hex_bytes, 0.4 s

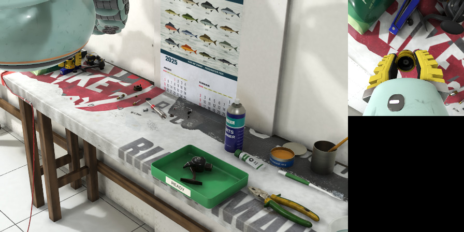R -382 717 1811, -6 97 25, 97 0 24, 34. Camera 1512, 1 46 89, 100 -2 0

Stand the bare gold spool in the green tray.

6FA9017B17F17DC907AA2
